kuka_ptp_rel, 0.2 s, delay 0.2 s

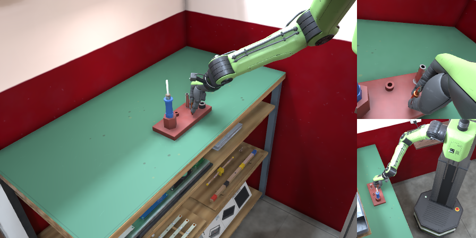R joints -20 41 91 -58 110, 349 -505 48, 29 5 -96, 9 -100 -3, 0, tips 15 35 125, 16 56 126, 7 44 67, -10 41 59. Torso joints 856. Base. Camera 469 439 680, -6 -81 -58, -99 11 -5

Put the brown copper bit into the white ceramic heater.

PTP_REL {A1 1.21, A2 1.35, A3 5.53, A4 -8.61, A5 1.58}
GRIP(0.5)
SET_thumb({thumb_x 0.0, thumb_y -1.0, thumb_z 1.0})
SET_index({index_x -0.2, index_y 2.3, index_z 1.4})
SET_middle({middle_x 0.0, middle_y 0.1, middle_z 1.7})
SET_ring({ring_x 0.0, ring_y -0.2, ring_z 1.2})
